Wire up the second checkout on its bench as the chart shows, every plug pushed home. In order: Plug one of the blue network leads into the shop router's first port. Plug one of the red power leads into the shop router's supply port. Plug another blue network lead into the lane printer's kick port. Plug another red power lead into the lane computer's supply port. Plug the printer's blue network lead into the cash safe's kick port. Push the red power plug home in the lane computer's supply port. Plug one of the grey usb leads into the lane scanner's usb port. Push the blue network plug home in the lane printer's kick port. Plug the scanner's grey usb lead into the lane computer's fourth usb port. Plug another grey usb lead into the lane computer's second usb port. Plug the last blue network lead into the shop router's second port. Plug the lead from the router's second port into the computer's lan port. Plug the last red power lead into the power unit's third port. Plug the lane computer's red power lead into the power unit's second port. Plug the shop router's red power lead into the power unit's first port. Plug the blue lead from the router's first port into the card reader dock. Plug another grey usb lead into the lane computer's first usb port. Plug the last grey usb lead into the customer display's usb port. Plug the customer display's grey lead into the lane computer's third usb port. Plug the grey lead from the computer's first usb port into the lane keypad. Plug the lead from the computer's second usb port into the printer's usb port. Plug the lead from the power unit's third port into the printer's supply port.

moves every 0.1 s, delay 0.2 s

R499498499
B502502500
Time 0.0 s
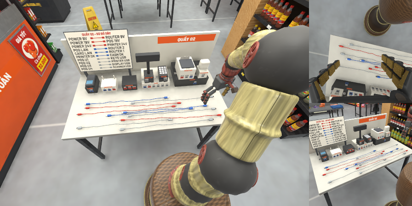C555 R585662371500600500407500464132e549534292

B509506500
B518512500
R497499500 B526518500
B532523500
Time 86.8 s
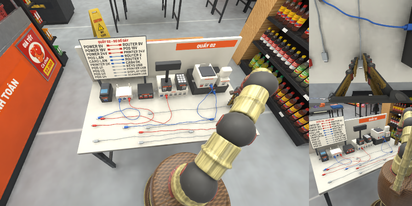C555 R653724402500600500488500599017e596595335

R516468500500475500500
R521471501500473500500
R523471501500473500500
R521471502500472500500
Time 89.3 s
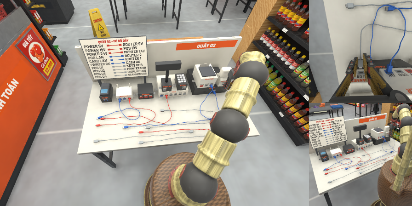C555 R639698424500600501400500491017e586588341

R498501510
R498501510
R499499507
R498498504
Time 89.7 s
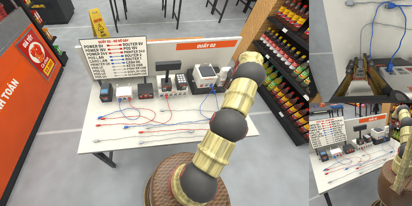C555 R638699427500600500400500491017e586590343

R498497504
R499497504
R499497504
R499497504
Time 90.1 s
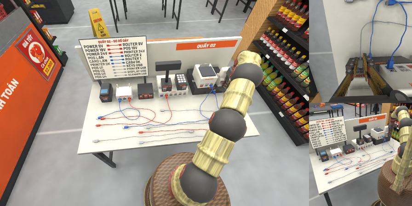C555 R638699429500600500400500491017e586593345

R499497505
hold
R499497504
hold
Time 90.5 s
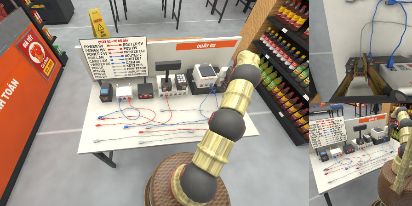C555 R638699431500600499400500491017e586595346

hold
R499497504
R499497506
R499497507
R498497508
R498497506
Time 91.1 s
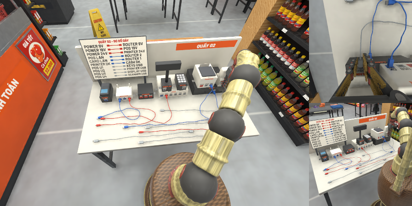C555 R638699431500600499400500491017e586596347

hold
R499497502
R499497498
R500497496
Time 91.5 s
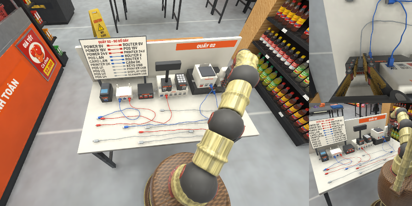C555 R638699433500600499400500491017e586597348

R499497496501500500500
R499497496
R499497496
hold
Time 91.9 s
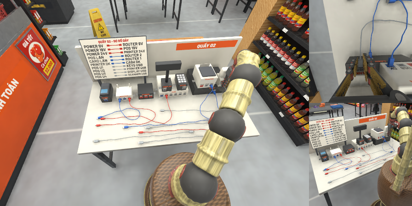C555 R638699431500600501400500491017e586594345

hold
R499497496500500500510
R499497497
hold
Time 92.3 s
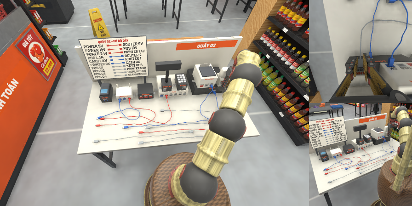C555 R638699430500600501400500491017e585594344

hold
hold
hold
hold
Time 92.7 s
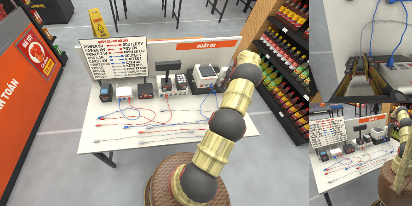C555 R638699430500600501400500491025e585593345

hold
hold
hold
hold
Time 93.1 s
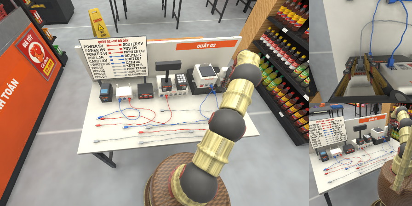C555 R638699431500600501400500491027e585594345

R500492493
R499486487500500500529
R493477479
R483474473
R466477476
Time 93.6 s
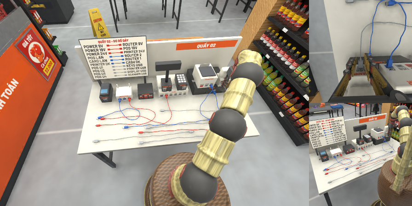C555 R638697428500600501400500491027e585590343

R453485482
R453493491
R462498497
R476501503
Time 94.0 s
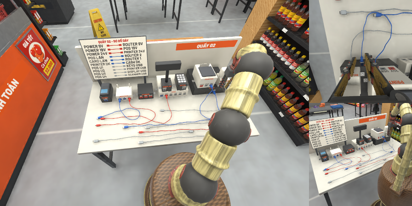C555 R625688420500600501400500491034e577573336

R487501506
R495501504
hold
hold
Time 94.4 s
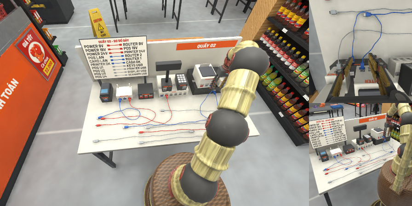C555 R614689421500600501400500491056e572571336

hold
hold
R499498499
hold
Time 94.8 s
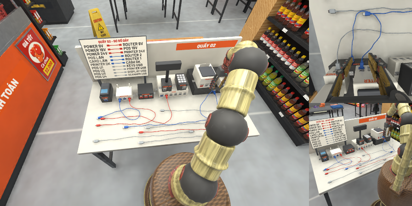C555 R613689421500600500400500491056e571571337

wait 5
R499498498500500500469
hold
hold
hold
R500498499
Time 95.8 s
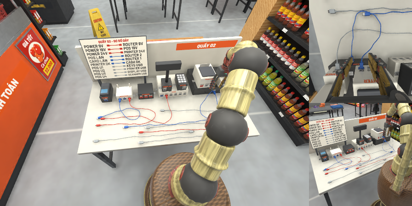C555 R613689421500600500400500491054e571571337

hold
hold
hold
R499500502
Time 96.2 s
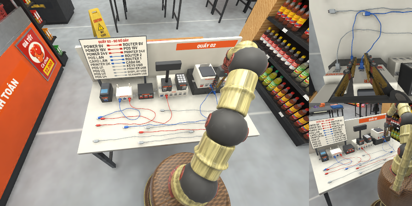C555 R613689421500600500400500491025e572571337

R498505508
R497511512
R496516512
R497516509
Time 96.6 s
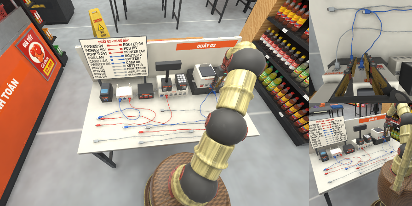C555 R613691424500600500400500491025e572573338

R498513505
R499507501
R499502499
hold
